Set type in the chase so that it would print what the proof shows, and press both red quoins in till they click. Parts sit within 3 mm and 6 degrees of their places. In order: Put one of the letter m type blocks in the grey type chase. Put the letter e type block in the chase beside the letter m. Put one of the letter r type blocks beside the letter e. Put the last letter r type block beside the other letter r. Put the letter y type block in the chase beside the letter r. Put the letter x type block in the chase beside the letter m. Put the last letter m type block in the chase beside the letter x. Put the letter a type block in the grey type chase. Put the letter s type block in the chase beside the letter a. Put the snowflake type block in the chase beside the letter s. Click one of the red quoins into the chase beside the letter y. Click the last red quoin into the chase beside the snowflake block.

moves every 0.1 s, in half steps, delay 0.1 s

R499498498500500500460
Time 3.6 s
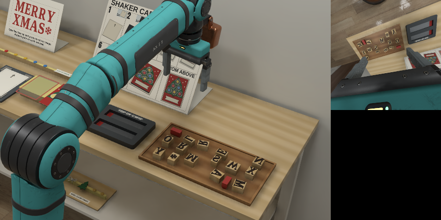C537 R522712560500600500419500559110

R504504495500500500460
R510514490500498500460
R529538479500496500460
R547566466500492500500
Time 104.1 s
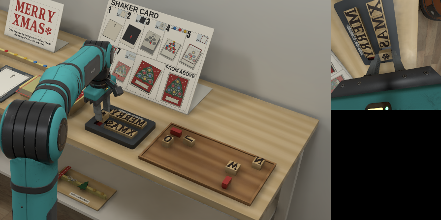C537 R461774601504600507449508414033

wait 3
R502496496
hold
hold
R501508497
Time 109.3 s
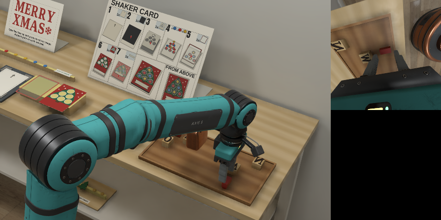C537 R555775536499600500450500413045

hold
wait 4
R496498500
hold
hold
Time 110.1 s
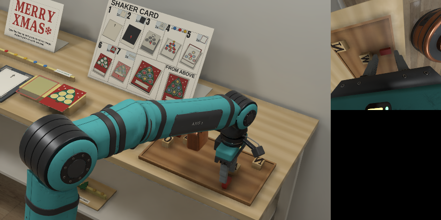C537 R555775536500600500450500413045

hold
hold
R497506499
R497514499
R497524499
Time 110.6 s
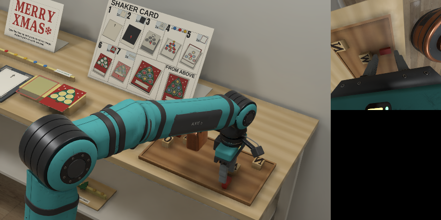C537 R555775536500600500450500413045

R498526501
R498524501
R498518501
hold
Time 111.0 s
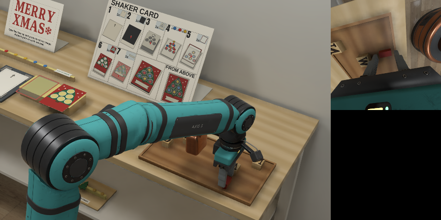C537 R555780536500600500450500413045

hold
hold
R499500498499500498479
hold
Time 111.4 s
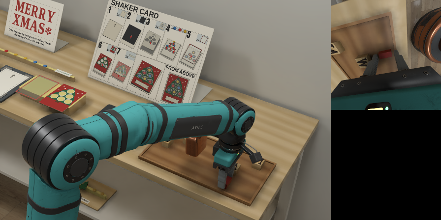C537 R554781536500600500450500413037

hold
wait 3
R497486499
R497472499
R497450502
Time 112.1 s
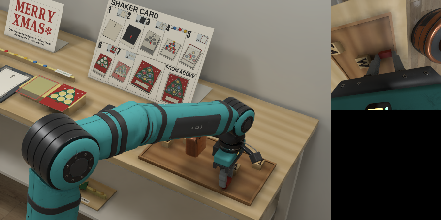C537 R555780536500600500450500413033

R490436506
R475434521
R453442538502502499500
R422460565
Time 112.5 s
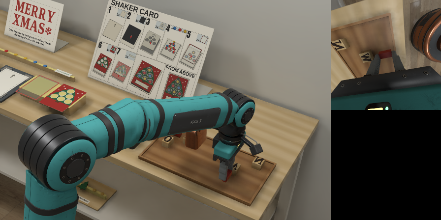C537 R554773537500600500450500413033

R397478586
R377490604504500500500
R368496614
R363498617
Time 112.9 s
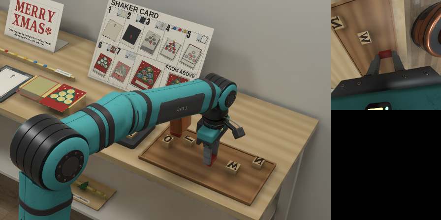C537 R538768550501600500450501414033

R361498618504500500500
R359498619504500500500
R359498619504500500500
R359498620504500500500
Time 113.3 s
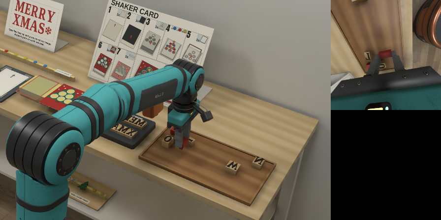C537 R521768566502600502450503414033

R360498621504500500500
R359498620504500500500
R359498620504500500500
R359498620504500500500
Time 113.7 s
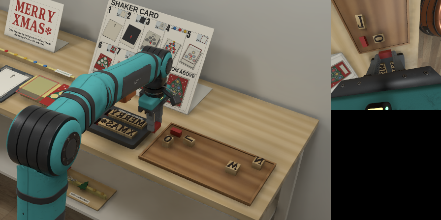C537 R500768584503600503449504414033

R361500619504500500500
R365508617504500500500
R372518610504500500500
R393526593504500500500
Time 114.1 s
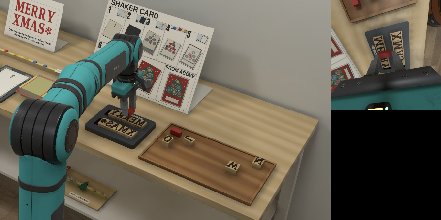C537 R477769604504600505449506414033

R415530573
R444524547
R469516526
hold
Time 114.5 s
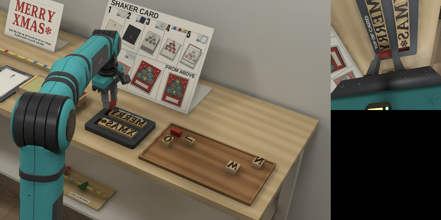C537 R464773615504600506449507414033

R494502501
R497500499
hold
hold
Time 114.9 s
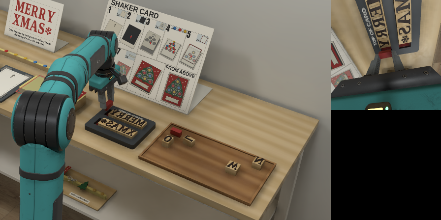C537 R463774616504600506449508414033

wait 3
R502496496
R504496495
hold
hold
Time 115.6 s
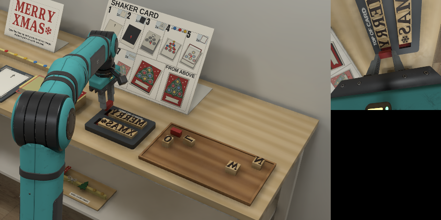C537 R463774616504600506449507414033

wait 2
R501506497
R501514497
R502518496
R502516496
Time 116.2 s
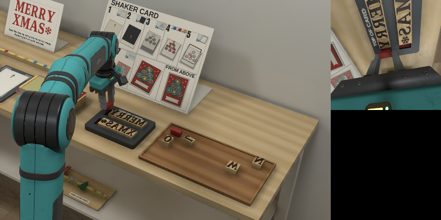C537 R463775616504600506449508414033

R502512496
R502508496
R500508496
R499506494
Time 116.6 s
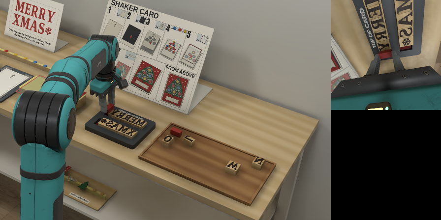C537 R464777616504600506449507414033

R500508496495500503500
R499508498490500506500
R501510502488500507500
R501514502490500506500
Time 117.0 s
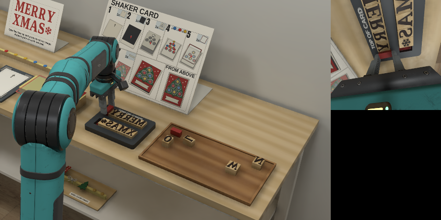C537 R463779615502600504449504414033

R500512500
R501510497
hold
hold
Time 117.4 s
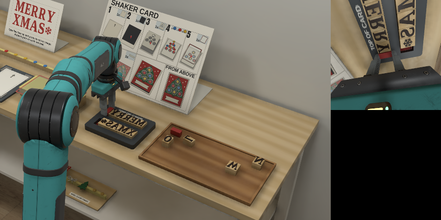C537 R463781616500600500449500414033

R501504497
hold
hold
R501498497
R501494497
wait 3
R501494497500500500514
R501494497500500500512
hold
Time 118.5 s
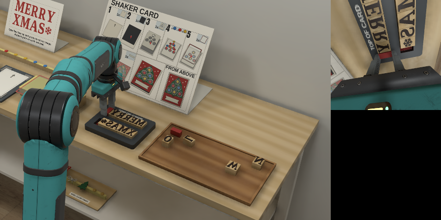C537 R463781616500600500449500414045

hold
R501492497
R501482497
R504466495500502500500
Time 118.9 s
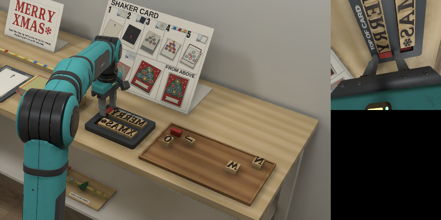C537 R463780616500600500449500414045

R510452494500506500500
R527446487500520500500
R550448475500540500500
R580460462500564500500
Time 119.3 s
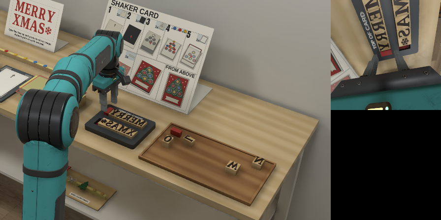C537 R466773615500600500443500418045

R605474448500586500500
R626486439500602500500
R637494435500612500500
R644496432501616498500
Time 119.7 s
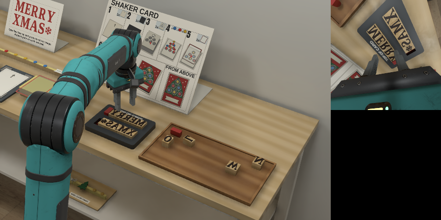C537 R483771607499600500411499454045

R646496432501618498500
R644502431501616498500
R640508433500612500500
R625516441500600500500
